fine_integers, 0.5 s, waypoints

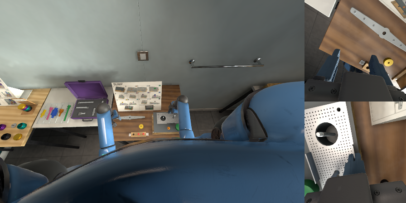R 396 -245 90, 5 24 -97, 98 -19 0, 2. L 400 216 160, 0 0 -100, 19 -98 0, 65. Base. Camera 92 -14 952, 45 -10 -88, -22 -98 0
39587,-24537,9021,-22843,-18936,-2876,201,40015,21574,16034,31230,3024,-24,6493,0,0,0

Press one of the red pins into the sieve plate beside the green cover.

39649,-24550,8917,-22913,-18871,-2888,3201,40043,21519,16076,31232,3024,-32,6493,10,8,1
